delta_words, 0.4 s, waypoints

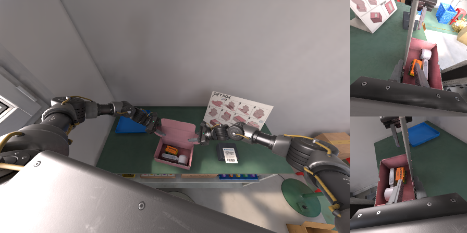R 98 668 365, -77 62 19, 24 1 97, 28. L -70 669 407, 76 62 -20, -25 0 -97, 29. Base. Camera 1626, 0 78 63, 100 0 0

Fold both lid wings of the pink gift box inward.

R away 2 tipaway 0 close 28 L right 1 away 2 tipaway 0 close 29
